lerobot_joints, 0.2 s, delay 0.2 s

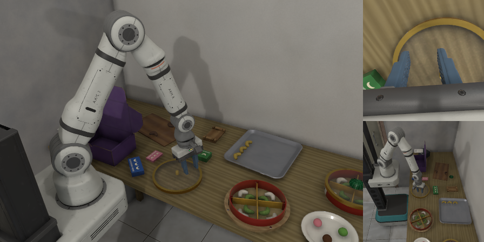R joints 35 27 132 -1 14 82, 392 -233 72, 9 -7 -99, -89 43 -11, 38. Torso joints 519. Base. Camera -420 -696 835, 74 45 -51, 50 -87 -4
{"j1.pos": 35.0, "j2.pos": 27.2, "j3.pos": 132.5, "j4.pos": -1.0, "j5.pos": 13.7, "j6.pos": 81.9, "grip.pos": 34, "t1.pos": 518.7, "forward.pos": 0.0, "left.pos": 0.0, "turn_left.pos": 0.0}

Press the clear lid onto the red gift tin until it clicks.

{"j1.pos": 26.9, "j2.pos": 28.1, "j3.pos": 133.2, "j4.pos": 1.4, "j5.pos": 18.3, "j6.pos": 87.8, "grip.pos": 31, "t1.pos": 518.7, "forward.pos": -0.1, "left.pos": 0.0, "turn_left.pos": 0.0}
